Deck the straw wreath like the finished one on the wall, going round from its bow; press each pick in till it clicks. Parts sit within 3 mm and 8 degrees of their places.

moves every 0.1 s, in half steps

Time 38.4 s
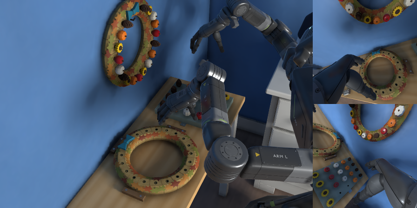C541 R542715579500600500400500507096t515488623i521606624m504606625r487607622l472604602e620715605 L506725490500600500600500493096t515512623i521394624m504394625r487393622l472396602e533688409

R501498499 L501498499
B501505495
B502518483
L502498493 B504533467
B506544456
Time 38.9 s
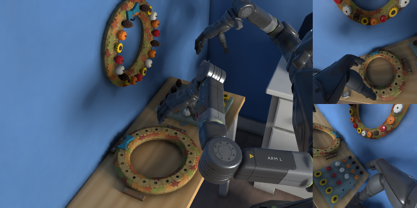C541 R546716577500600499401500512096t515488623i521606624m504606625r487607622l472604602e626715599 L506725490500600499599500488096t515512623i521394624m504394625r487393622l472396602e529688406

B507548454
B506544458
B504530470
B502513486
hold
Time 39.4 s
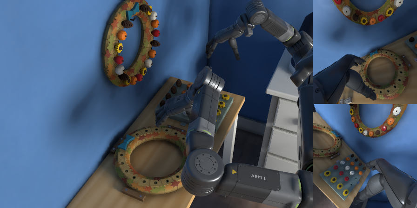C541 R556715566500600500403500525096t515488623i521606624m504606625r487607622l472604602e638716579 L505725485500600500597500476096t515512623i521394624m504394625r487393622l472396602e517688402

hold
hold
hold
R499492487
hold
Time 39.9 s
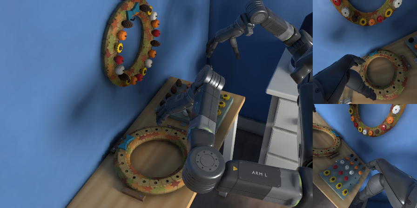C541 R556715567500600500403500524096t515488623i521606624m504606625r487607622l472604602e638715580 L505725486500600500597500476096t515512623i521394624m504394625r487393622l472396602e517688402

hold
hold
hold
Ri501500500r500494501l500499500
Ri502500500m501500500r500467498l502482507
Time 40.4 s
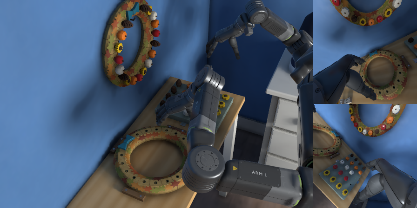C541 R556715568500600500403500524096t515488623i522605624m504606625r487603622l472603603e638715580 L505725486500600500597500476096t515512623i521394624m504394625r487393622l472396602e517688402

Rm502500500r502438474l505451500
Ri502500500m502500500r502444453l507437475
Rr503468451l505455455
Rl503483458
Rr500499490l500499479
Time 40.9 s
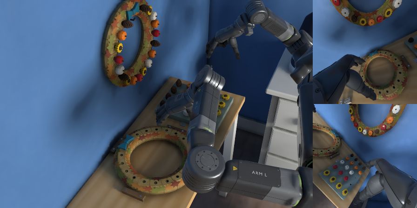C541 R556715568500600500403500524096t515488623i524605624m506606625r490540572l478538567e638715580 L505725486500600500597500476096t515512623i521394624m504394625r487393622l472396602e517688402

Rl501500496
Rr501500498l501500498
R499498499
R494498500500498500500r500500498
R490500501499496501500r500500498e492500500
R486504502497496500500l500501499e487504501
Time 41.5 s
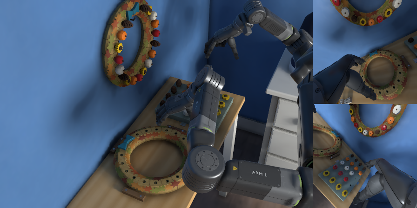C541 R554716568500600499403500523096t515488623i524605624m506606625r490539567l479538560e638715580 L505725486500600500597500476096t515512623i521394624m504394625r487393622l472396602e517688402

R480506505497494500500r500501499e486504502
R474506507497494500500r500501499e487504504
R470508508497492500500e484500503
R470508511497492503500e486500502
R467510514497492503500e486500502
